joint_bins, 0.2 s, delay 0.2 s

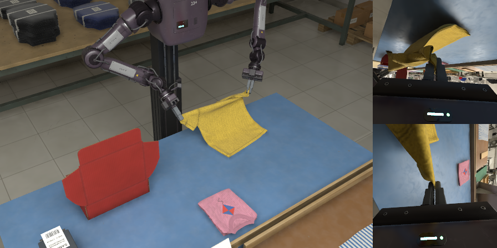R joints -11 61 -66 123 43 -32 -42, 336 -178 166, 74 15 -66, 68 -9 73, 2. L joints 4 88 -67 112 6 13 -134, 334 268 167, 45 -60 -66, 79 62 -2, 3. Torso joints 931. Base. Camera 1726 -1052 1350, -67 44 -60, 55 83 -1

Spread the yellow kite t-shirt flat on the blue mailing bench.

123 126 124 127 137 131 119 6 125 129 125 129 132 128 122 13 128 128 128 128
